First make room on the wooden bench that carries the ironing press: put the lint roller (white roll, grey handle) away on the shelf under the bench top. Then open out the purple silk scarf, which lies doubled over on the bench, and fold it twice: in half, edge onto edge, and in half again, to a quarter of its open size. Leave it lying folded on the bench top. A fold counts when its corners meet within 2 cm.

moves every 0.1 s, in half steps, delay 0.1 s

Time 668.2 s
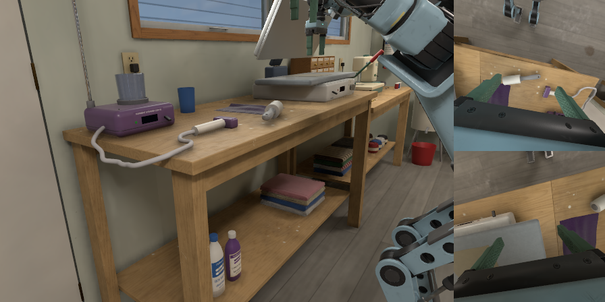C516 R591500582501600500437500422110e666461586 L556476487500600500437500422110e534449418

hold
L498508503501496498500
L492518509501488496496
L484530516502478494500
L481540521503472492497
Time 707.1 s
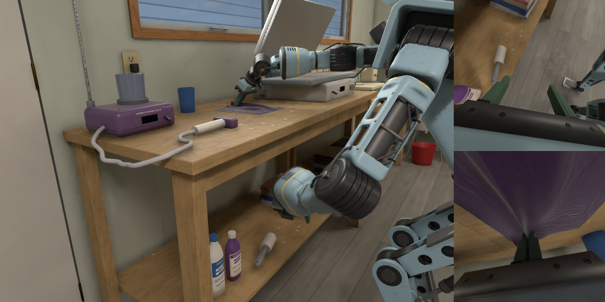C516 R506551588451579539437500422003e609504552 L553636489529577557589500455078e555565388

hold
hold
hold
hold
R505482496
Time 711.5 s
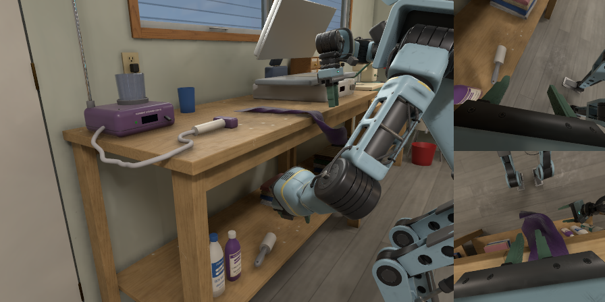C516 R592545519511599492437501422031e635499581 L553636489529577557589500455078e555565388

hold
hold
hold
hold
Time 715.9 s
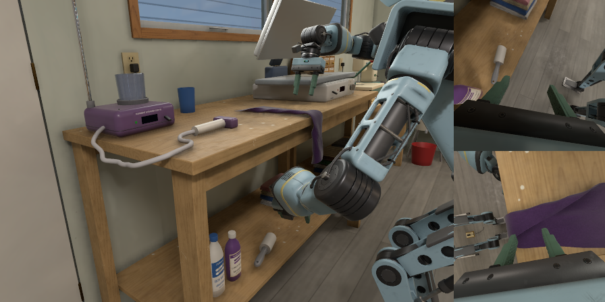C516 R566535535480595476419498558055e643494586 L553636489529577557589500455078e555565388

R469498525516472494503
R467498528518468495500
R465496530519466496500
R464496529519468496500
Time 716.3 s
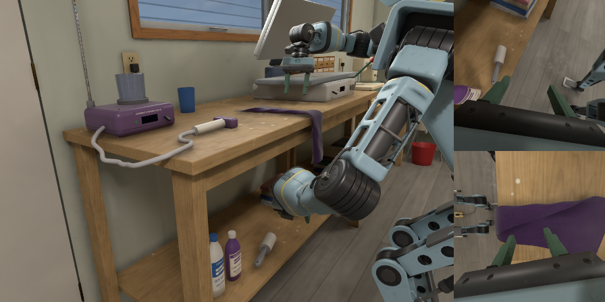C516 R559535540489598484407495537058e635492581 L553636489529577557589500455078e555565388

R464496529519468496505
R463498530519466496500
R463496530519466496503
R463498530519468496500
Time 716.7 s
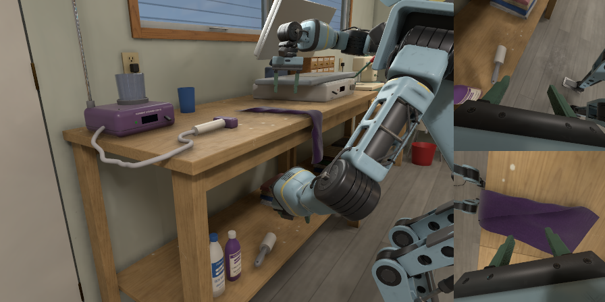C516 R551534547494600496401495512066e626489574 L553636489529577557589500455078e555565388

R463498530521468497503
R462500532518466498500
R462500532517464500503
R460502534517464500500
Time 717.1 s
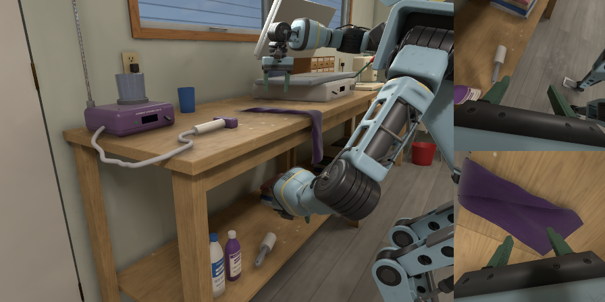C516 R544534553496600507401497490072e621488568 L553636489529577557589500455078e555565388

R460502534517466500503
R459504532513464502500
R458508534512464503503
R459512535512464503500
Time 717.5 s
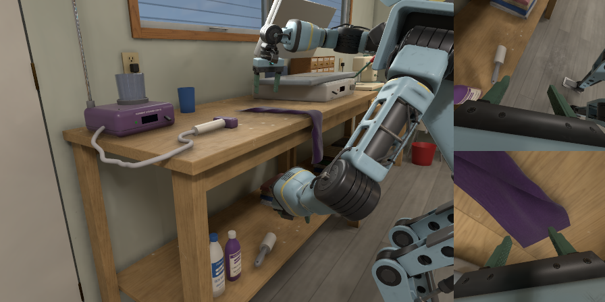C516 R534535561492598517408499460078e615488560 L553636489529577557589500455078e555565388

R459514535511464505500
R460526534509466504500
R464542529508472503500
R475550519503482502500
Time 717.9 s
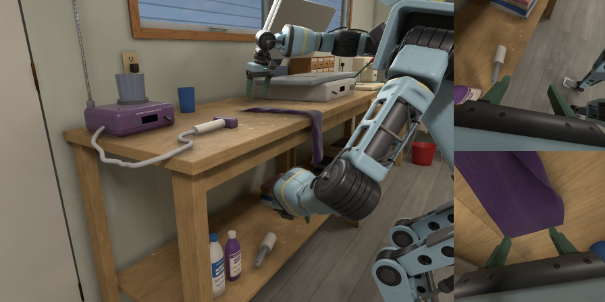C516 R527539567485597520419500441078e612490557 L553636489529577557589500455078e555565388

R487548508502494501503
R497530505
R500512500
hold
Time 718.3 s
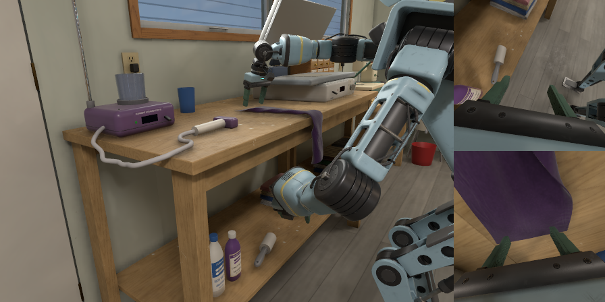C516 R524548569484597521422500437081e610496554 L553636489529577557589500455078e555565388

hold
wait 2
R500502500
R500506500
R500510500
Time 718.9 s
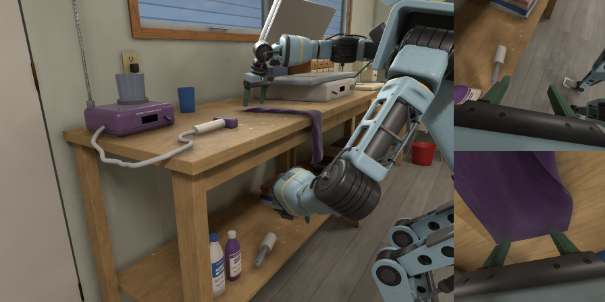C516 R524548569484596521422500437081e610496555 L553636489529577557589500455078e555565388

R500512500
R500512500
R500512500
R500512500
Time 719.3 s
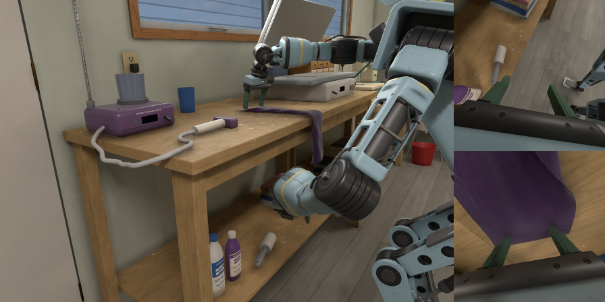C516 R524550569484596521422500437081e610497555 L553636489529577557589500455078e555565388

R500512500
R500512500
R500500500500500500497
R500500500500500500509
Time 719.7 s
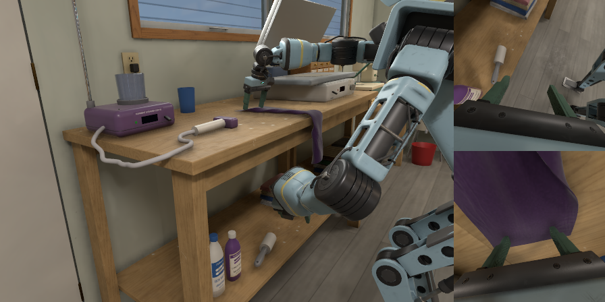C516 R524552569483596521422500437081e610498555 L553636489529577557589500455078e555565388

hold
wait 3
R500502500
R500504500498500499500
R501506498
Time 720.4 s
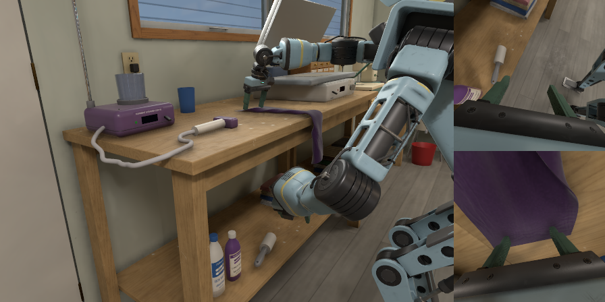C516 R524552569483596521422500437080e610498555 L553636489529577557589500455078e555565388

R502508497498498499500
R508508491
R521508480497498498500
R531508468497496498500
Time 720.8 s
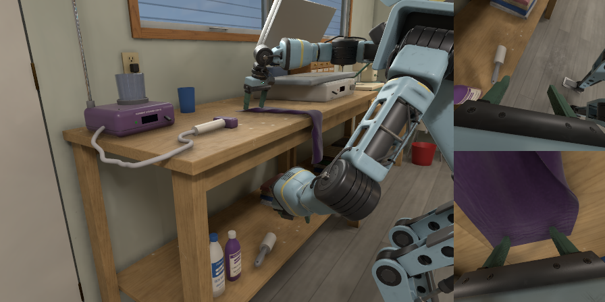C516 R525552568484597520423500436080e611498556 L553636489529577557589500455078e555565388

R536508461497496498500
R536510461497496498500
R536508461495494497500
R537508460495494497500
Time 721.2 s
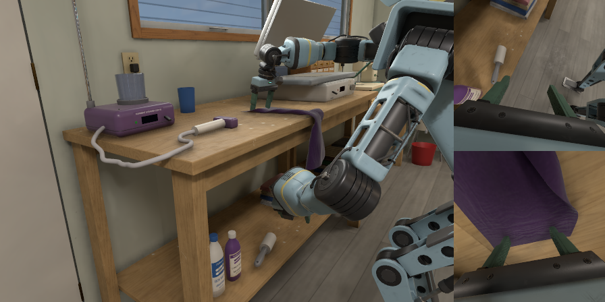C516 R532551561484597519425500434080e616497564 L553636489529577557589500455078e555565388

R537508460495496497500
R537508463497496498500
R536508461497496498500
R536508461495496497500
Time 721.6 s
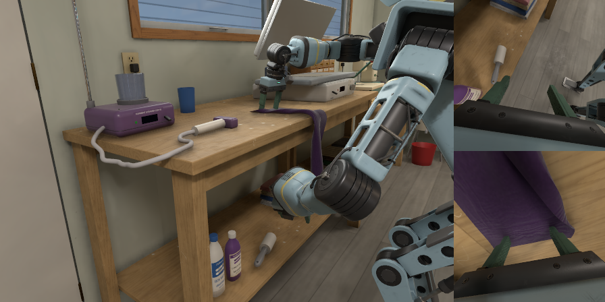C516 R539551553485597516427500431080e621496569 L553636489529577557589500455078e555565388

R537508460495496497500
R537508463497494498500
R537508463497494498500
R537508463497496498500
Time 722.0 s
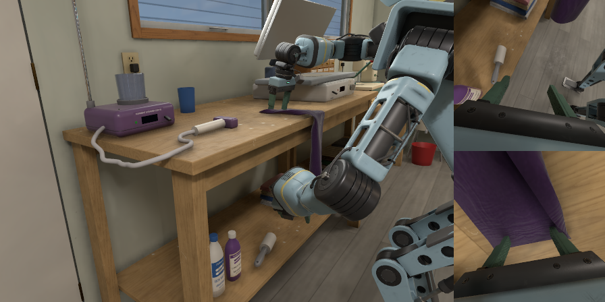C516 R547551546486598514430500429080e624495572 L553636489529577557589500455078e555565388

R537508460495496497500
R537508460495496497500
R537508463497496498500
R537508463497496498500
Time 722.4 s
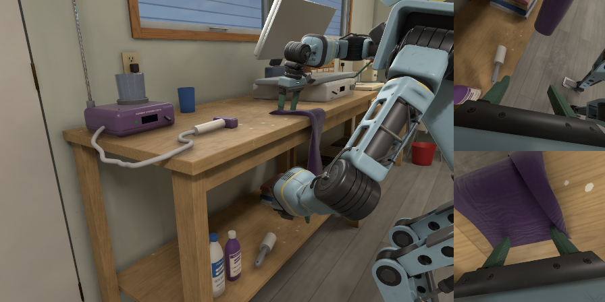C516 R554551538487598512432500426080e626495574 L553636489529577557589500455078e555565388

R537508460495496497500
R537508460495494497500
R537508460
R536508461497496498500
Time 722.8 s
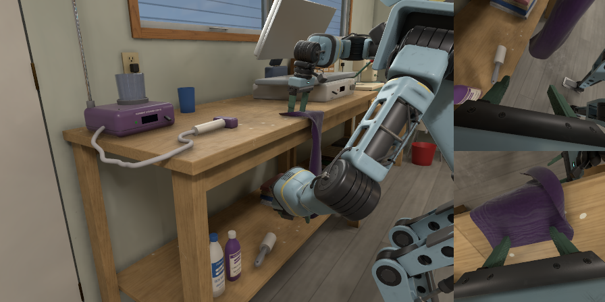C516 R563551529488599510435500424080e627495575 L553636489529577557589500455078e555565388

R532508466497496498500
R526508472497496498500
R516508484
hold
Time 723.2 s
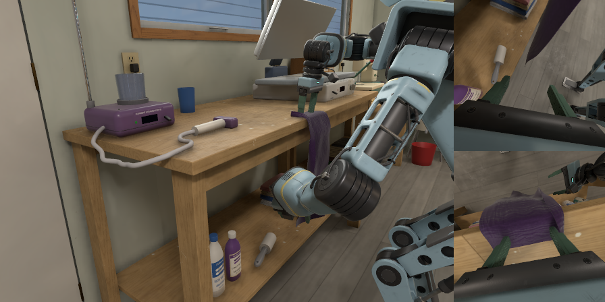C516 R569551523489599509438500422080e627495575 L553636489529577557589500455078e555565388

hold
hold
hold
hold
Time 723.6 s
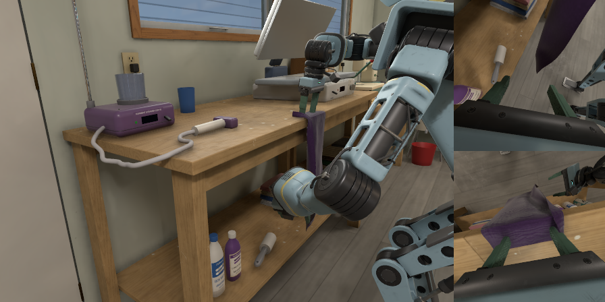C516 R569551523489599509438500422080e627495575 L553636489529577557589500455078e555565388

hold
hold
hold
hold
